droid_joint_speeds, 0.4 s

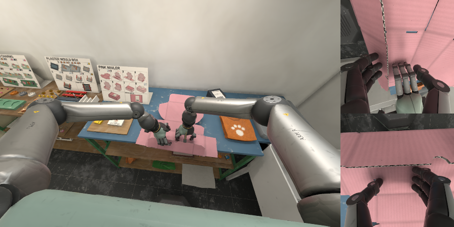R joints 81 13 -109 80 -67 -5 69, 524 -48 840, 0 1 -100, 3 100 1, 65, tips 0 -42 145, 23 41 147, 0 41 147, -23 41 147. L joints 74 41 -100 109 -46 -19 -38, 500 63 889, 22 -39 -90, 96 -4 26, 70, tips 0 46 145, 23 -49 146, 0 -42 146, -23 -43 146. Torso joints 814. Base. Head 6 49. Camera 130 9 1537, 65 7 -76, 10 -99 0

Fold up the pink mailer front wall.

[0.00, 0.00, 0.00, 0.00, 0.00, 0.00, 0.00, 0.47, 0.000, 0.000, 0.000, 0.000, 0.000, 0.000, 0.000, 0.000, 0.000, 0.000, 0.000, 0.000, -0.04, 0.14, -0.02, 0.41, 0.02, -0.33, 0.09, 0.43, 0.000, 0.000, 0.000, 0.000, 0.006, -0.001, 0.000, -0.003, 0.000, 0.000, -0.003, 0.000, 0.000, 0.000, 0.000, 0.000, 0.00, 0.00]
